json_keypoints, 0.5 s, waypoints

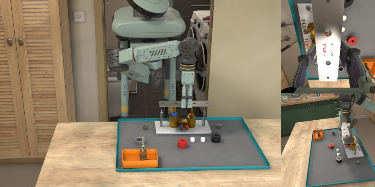R 677 135 166, 1 -1 -100, 100 -1 1, 57. Base. Camera 2307 -104 879, -92 2 -38, 3 100 0
{"arm": {"points": [675.8, 136.7, 286.3, 638.6, 135.6, 165.9, 715.9, 135.0, 166.8]}, "base": [0.0, 0.0, 0.000]}

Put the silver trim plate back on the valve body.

{"arm": {"points": [624.2, 135.4, 278.1, 590.2, 134.7, 158.1, 658.1, 134.3, 158.1]}, "base": [0.0, -0.4, 0.000]}
